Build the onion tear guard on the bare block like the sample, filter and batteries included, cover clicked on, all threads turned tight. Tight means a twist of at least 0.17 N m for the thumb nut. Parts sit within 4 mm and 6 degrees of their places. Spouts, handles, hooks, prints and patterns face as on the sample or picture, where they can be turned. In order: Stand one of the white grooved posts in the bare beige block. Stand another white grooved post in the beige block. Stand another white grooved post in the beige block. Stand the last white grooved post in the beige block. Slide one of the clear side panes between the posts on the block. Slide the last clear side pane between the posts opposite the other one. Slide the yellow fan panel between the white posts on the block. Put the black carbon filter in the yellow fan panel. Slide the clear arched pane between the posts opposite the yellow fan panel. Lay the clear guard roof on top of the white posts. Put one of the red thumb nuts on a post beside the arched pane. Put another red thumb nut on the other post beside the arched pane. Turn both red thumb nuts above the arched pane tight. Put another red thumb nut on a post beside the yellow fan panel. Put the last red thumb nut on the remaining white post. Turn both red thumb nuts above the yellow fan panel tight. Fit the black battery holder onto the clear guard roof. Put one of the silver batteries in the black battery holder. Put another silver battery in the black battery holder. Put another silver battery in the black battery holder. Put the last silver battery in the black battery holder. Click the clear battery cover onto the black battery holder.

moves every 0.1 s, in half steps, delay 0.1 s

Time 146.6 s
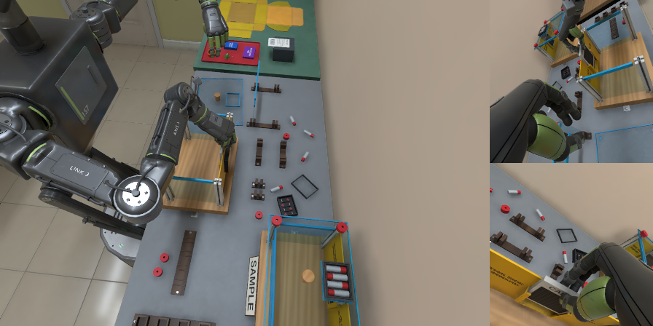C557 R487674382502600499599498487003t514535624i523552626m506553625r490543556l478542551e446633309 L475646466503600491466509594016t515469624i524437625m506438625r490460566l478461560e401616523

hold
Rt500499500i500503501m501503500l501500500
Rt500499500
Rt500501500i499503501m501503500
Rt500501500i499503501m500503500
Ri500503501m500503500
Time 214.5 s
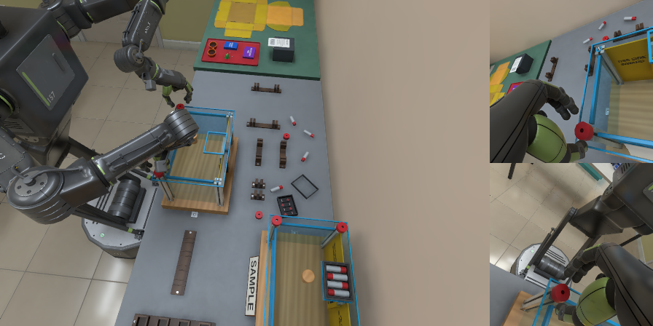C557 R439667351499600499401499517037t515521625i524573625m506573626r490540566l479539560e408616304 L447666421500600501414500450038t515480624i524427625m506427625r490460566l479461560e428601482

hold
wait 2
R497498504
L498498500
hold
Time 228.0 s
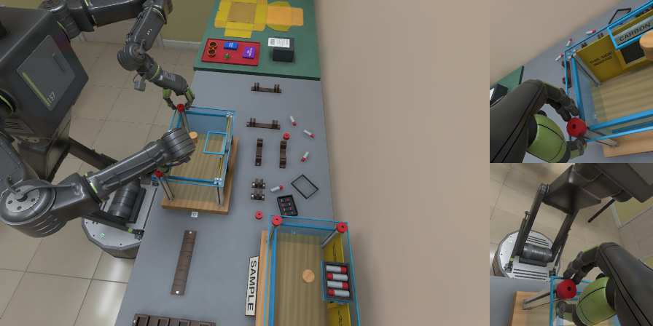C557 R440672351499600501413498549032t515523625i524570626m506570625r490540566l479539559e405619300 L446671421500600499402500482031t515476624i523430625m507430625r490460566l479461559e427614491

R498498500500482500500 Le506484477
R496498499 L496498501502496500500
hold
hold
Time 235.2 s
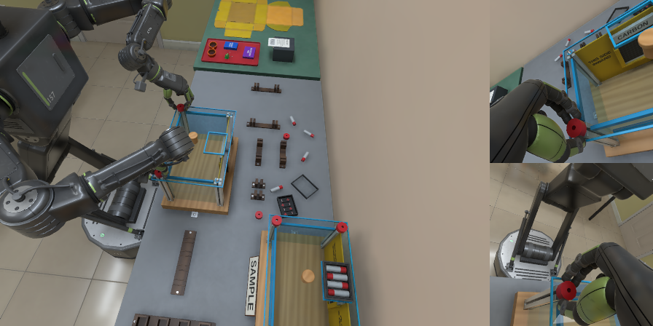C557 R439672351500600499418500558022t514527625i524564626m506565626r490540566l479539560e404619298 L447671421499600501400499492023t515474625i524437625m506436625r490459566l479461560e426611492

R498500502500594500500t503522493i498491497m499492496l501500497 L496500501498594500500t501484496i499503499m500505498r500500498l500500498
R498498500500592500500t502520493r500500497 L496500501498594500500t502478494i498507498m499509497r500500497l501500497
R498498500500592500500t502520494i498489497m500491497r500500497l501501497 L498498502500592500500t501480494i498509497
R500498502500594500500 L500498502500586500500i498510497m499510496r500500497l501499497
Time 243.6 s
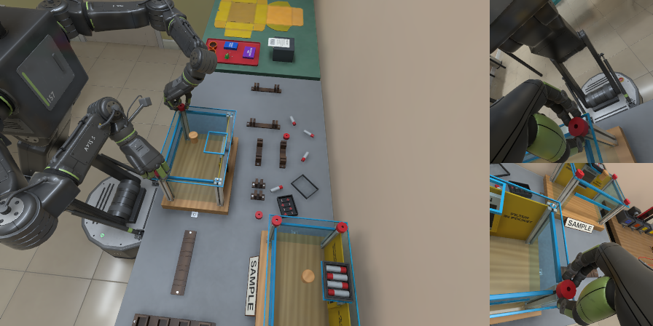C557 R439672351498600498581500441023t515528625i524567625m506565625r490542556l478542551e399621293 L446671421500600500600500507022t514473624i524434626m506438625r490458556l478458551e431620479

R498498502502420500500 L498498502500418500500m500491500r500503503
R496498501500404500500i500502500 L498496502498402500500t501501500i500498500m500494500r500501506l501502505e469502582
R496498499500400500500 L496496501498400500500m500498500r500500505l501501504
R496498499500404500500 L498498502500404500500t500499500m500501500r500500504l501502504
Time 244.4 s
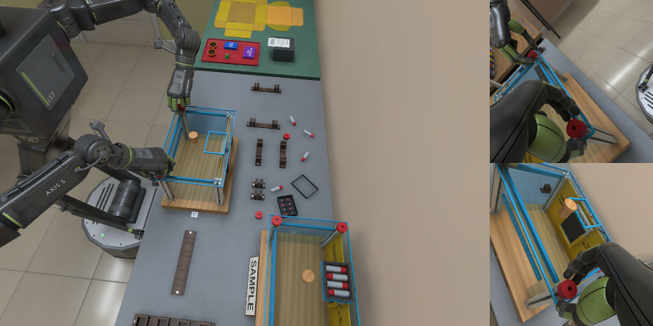C557 R439673351498600498582503557030t515524625i524570625m506569625r490542556l478542551e374618277 L446671421500600501521499598031t515476624i524430626m506430625r490460564l479462558e418619507

R500496500500424500500r500499502l500499502 L496496501498418500500
R500498500500422498500m500501500r500498506l500499504 L496496499498422500500l500499501e483474518
R498498500500414500500l500499503 L498498500500424502500
R498498502500408500500l501498503 L498498500500422502500
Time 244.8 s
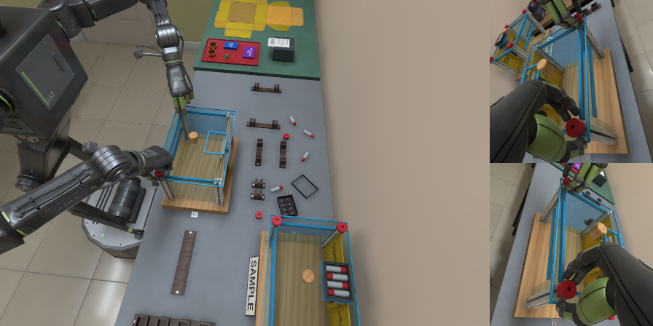C557 R439672350499600498538502593030t515524625i524569625m506569625r490540560l478540554e376619278 L446671421500600501462499592031t515476624i524430626m506430625r490460566l479461559e412615514

R497498504502406500500r500500502l501498503 L498500500500420500500
R498498502502406500500r500500502l501499504 L498496500500414498500
R498498502500404498500r500500502e569506548 L500496500500408500500
R500498502500402498500i500501500r500500502 L500496500500402500500
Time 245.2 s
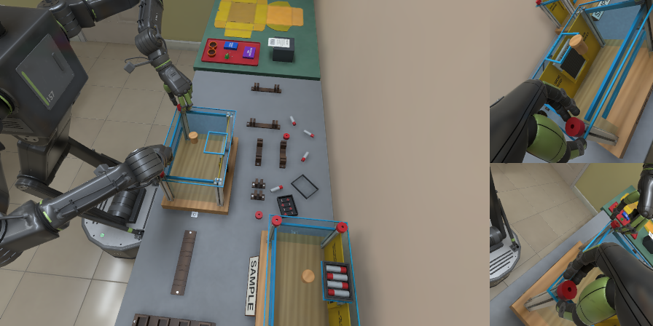C557 R439672351499600499470500595030t515524625i524569625m506570625r490540564l479539558e388622284 L446671421499600501416499554031t515476624i524430626m506430625r490460566l479461559e414614512

R500496502500400500500r500500502e573488562 L500496500500398498500
R498498502498400500500 L498498498500398498500
R498498500498400498500 L496500497500398500500e549492396
R498498502500408500500e545478558 L496498499502404502500e538456401
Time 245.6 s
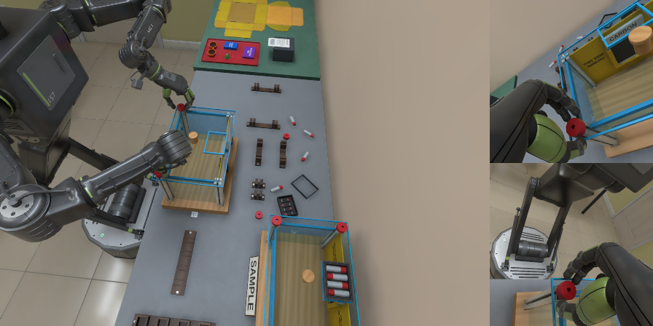C557 R439672351499600500413500550031t515524625i524570625m506570625r490540566l479539559e402621296 L446671421500600499401500483031t515476624i524430626m506430625r490460566l479461559e424616496

R498498502500442500500 L498496502502440500500
R498496502498478500500 L498494502502476498500
R496502499498496500500
L498498502
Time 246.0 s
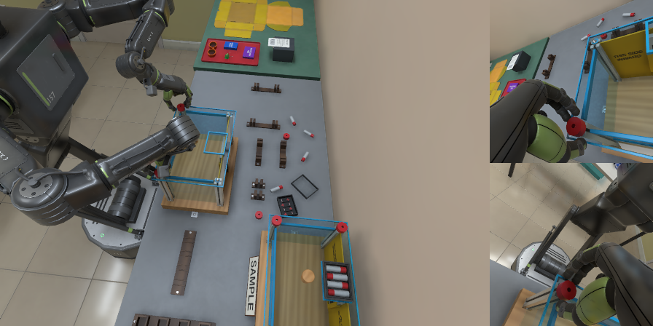C557 R439672351499600500401499517031t516524625i524570625m506570625r490540566l479539559e408618304 L446671421500600500414500449031t515476624i524430626m506430625r490460566l479461559e429611483

hold
Rt499506500i500495500m500496500 Lt500495500i499506500m500504500
R498498502500504500500 L500498500500504500500
R496498501500512500500t500506500i500495500m500496500 L502498502500512500500i500506500m500505500
R496498501500542500500t500500499i500495500m500496500 L500498502500542502500t500499500i500507499m500505500
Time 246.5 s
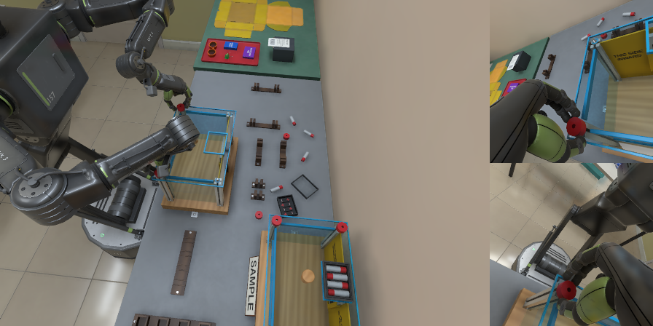C557 R439672351499600500402499518024t515528625i524567625m506567625r490540566l479539559e408618304 L446671421500600500413500450024t515473624i524434626m506433625r490460566l479461559e429611483

R496498501500574500500t500502499i500499500m501500500 L498500502500574502500t500501500i500502499m500505500
R496498501500588500500t501509498i499497499m500498499r500500499 L498500502498590500500t500494499i499503499m500501499
R498498502500592500500t502518495i499495498m500495498r500500497l500500498 L498498502498594500500t501485496i499505498m500503498r500499498l500500498
R498498502498594500500t503523493i499491497m499491497 L496498501500594500500t501477493i499509497m500506497r500500497
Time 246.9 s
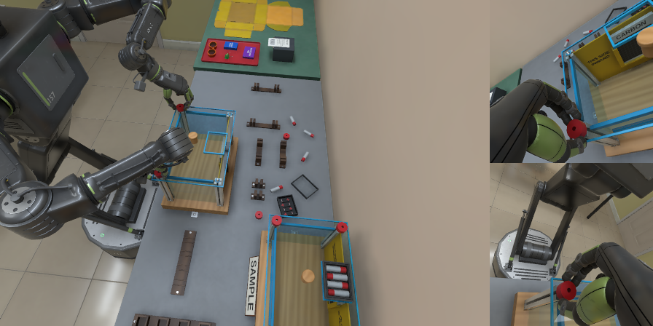C557 R439672351499600499420500559022t514528624i524565626m506565625r490540566l479539559e402619296 L447671421499600500400499494022t515474625i524437625m506437625r490460566l479461559e424610495

R498498502498594500500r500500497l501500497 L498498502500596500500i499510497m500508497r500500497l501500497
R498498502500594500500t502520494i498490497r500500497 L498498502500594500500t501481494i498511497r500500497
R500498500500592500500r500500497l501501497 L498498502498588500500m500509497r500500497l501499498
R500498500500592500500r500500497 L498498500498582500500r500500497l500500498
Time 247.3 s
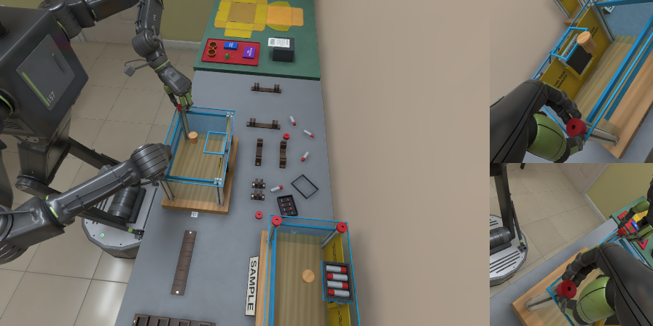C557 R439672351499600498476502597019t515530624i524565625m506565625r490540562l479539556e388620285 L446671421499600502419498559019t515471624i524437625m506436625r490460562l479461556e415611510

R500498500500594498500 L500498500498576500500r500500497l500500498
R498498500500594498500r500501497l500500498 L500498500500574500500
R498498502500588500500 L500498502500580500500r500499497l500499498
R498498502500584500500 L498500502500586500500
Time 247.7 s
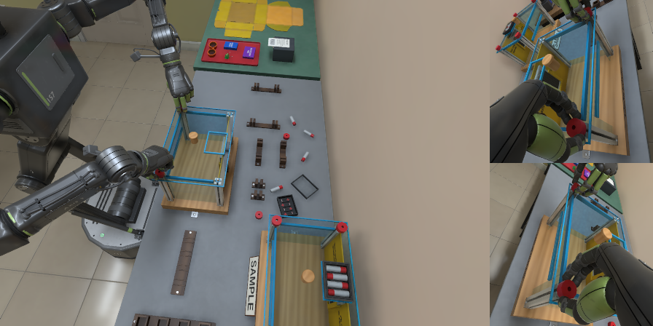C557 R439672351499600498543502590019t515530624i524565625m506565625r490540559l479540554e376619278 L446671421500600502465499594019t515471624i524437625m506436625r490460559l479460554e412612513

R500500502500580500500m500491496r499501499l500501499 L498500502500590500500
R500500500500578500500 L498498502500594500500r500499499l500499499
R500500500500582500500 L496498499498596500500
R500498500500588500500m500492497r500501499l500501499 L496500499498594500500
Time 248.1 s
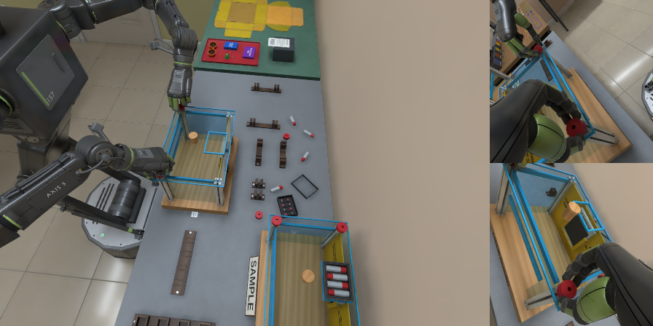C557 R439673351498600498586503550019t515530624i524565625m506565625r490541557l479541552e374618277 L446671421500600501529499596019t515471624i524437625m506436625r490459557l478459552e418617506

R500498500500592500500 L498500502500594500500r500498499
R500500500500594500500 L498498502500594498500
R500498500500594500500 L498498502500596498500
R498498500500594500500 L498500502500594500500
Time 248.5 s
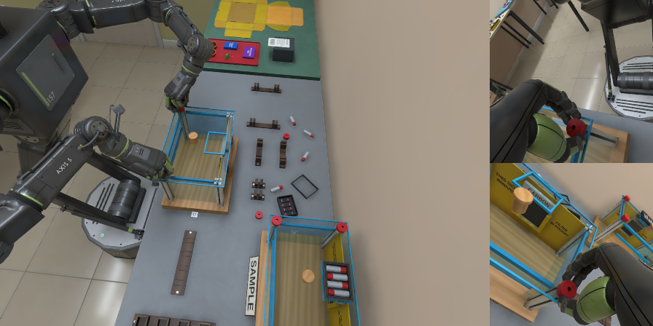C557 R439672350498600499599502486019t515530624i524565625m506565625r490542556l478542551e385620283 L446671421501600499584500555019t515471624i524437625m506436625r490457556l478459551e426621492

R498498500498580500500 L498500502500580500500
R498498502498544500500 L498498502500544498500
L498498502502514498500
hold
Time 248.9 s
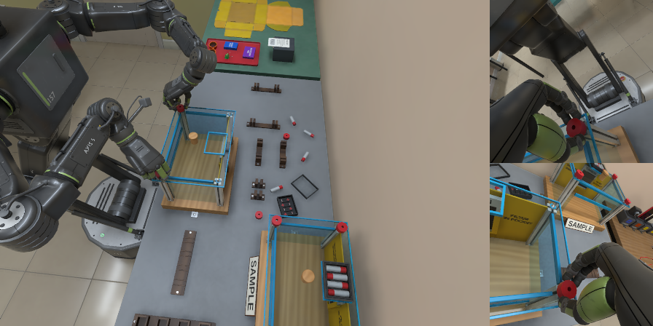C557 R439672351499600499579500438019t514530624i524565625m506565625r490542556l478542551e398623293 L446671421500600498600500503019t515471624i524437625m506436625r490457556l478459551e430622480

hold
Le500490500
Rt501512496i499494498m500495498r500501500e500492498 Lt500488497i499506498m500505498
R498500502498498502500t500502500i500499500m500499500r500501500 L500498502502498500500t500498500i500501500m500501500
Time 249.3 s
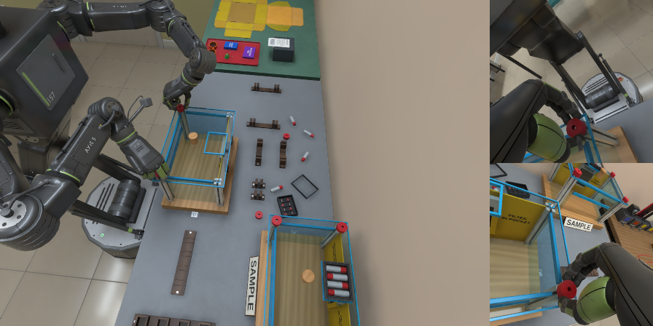C557 R439672350499600499578500438019t515530624i524565625m506565625r490542556l478542551e398623293 L446671421500600499600500503019t515471624i524437625m506436625r490457556l478459551e431621479

R495500503498496502500t500498500i500502500m500502500r500499500 L502500500502494500500t500502500i500498500m500498500
R495498503500492502500t500497500i500504500m500504500r500499500 L502500500502490500500t500503500i500496500m500496500
R498498502500476500500t500496500i500504500m500505500 L500498502500476500500t500504500i500495500m500495500
R498498500500442500500t500497500i500503500m500503500 L498498502500442500500
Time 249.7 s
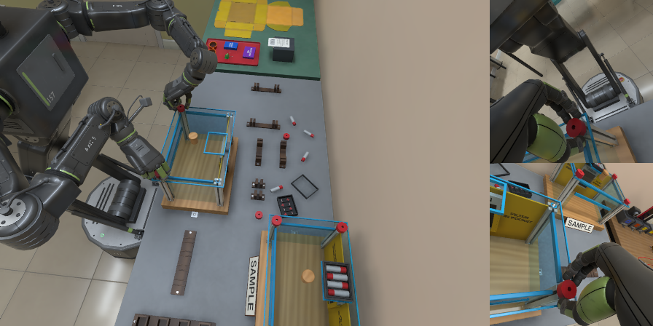C557 R439672351498600498580501440024t515528625i524567625m506567625r490542556l478542551e398622293 L447671421500600500600500507024t515474624i524435626m506434625r490457556l478459551e431620479

R496498499500414500500t500497500i500501500m500501500r500500503l500500502 L496498501500412500500i500497500
R496498501500400500500l500500503e413488439 L495498503500400500500r500501502l500501504e469502582
R496498501502400498500r500500503 L495496503498400500500r500502506l500501503
R498498500502404498500 L498496502498402498500r500502504l501503504
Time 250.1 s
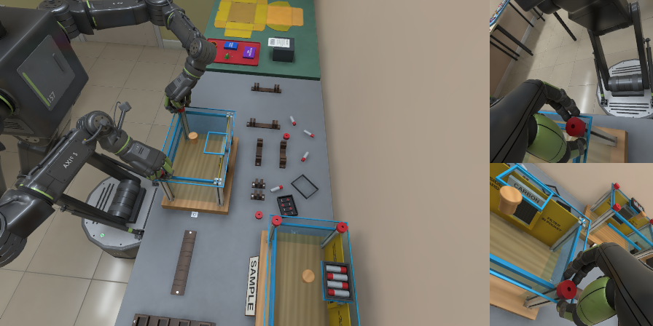C557 R439673351498600497600502491031t514524624i524570625m506570625r490542558l478541553e385620283 L446671421499600501581500559031t515477624i524431626m506430625r490457556l478459552e426622492

R500496500502408498500r500499502l500499501e449486476 L498498502498404500500r500502506l501502503e456488572
R500496500502414500500 L500498502500406500500r500501505l501501503
R500496500502420500500r500500502l500500501 L498498502500408500500
R500498500502424498500r500500502l500500502 L496498501498414500500l500500502
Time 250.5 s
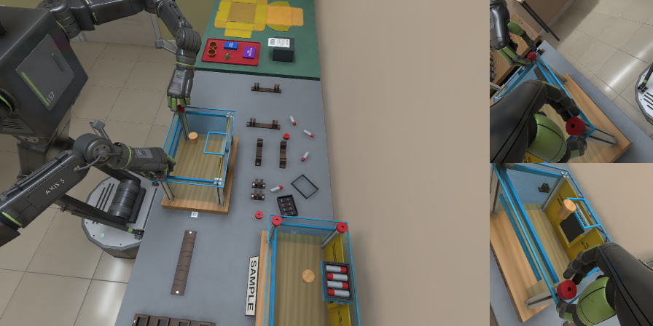C557 R439672351498600498583503556031t514524624i524570625m506570625r490541561l478541555e374618277 L447671421500600501523499597031t515477624i524430626m506430625r491460564l479461557e417619507

R500498500500424498500m501500500r500500502 L496496499498420500500r500500501
R500498500500420498500r500500502 L496496499498424500500
R500498500500414500500r500500502l500500502 L498498500500426500500
R498498502500410500500r500500502 L498498502500424500500
